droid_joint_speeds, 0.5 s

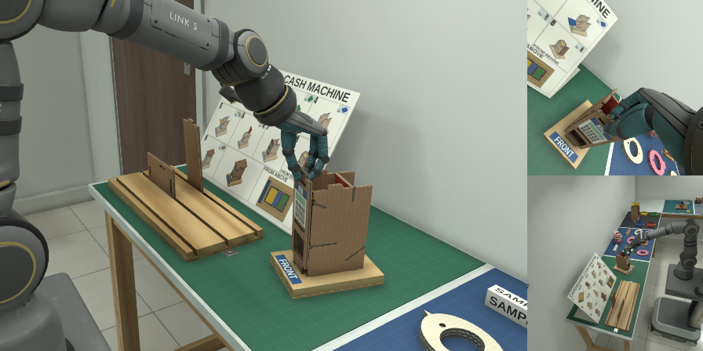R joints -12 2 -3 111 -24 32 36, 510 39 168, 3 -2 -100, 98 -18 4, 3, tips 12 30 105, 17 46 105, 3 45 106. Torso joints 486. Base. Camera 34 -547 473, 52 76 -38, 83 -56 3

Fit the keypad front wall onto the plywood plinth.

[0.00, 0.01, 0.00, 0.02, -0.02, -0.03, 0.02, 1.00, 0.000, 0.000, 0.000, 0.000, 0.000, 0.000, 0.000, 0.000, 0.000, 0.000, 0.000, 0.000, 0.000]
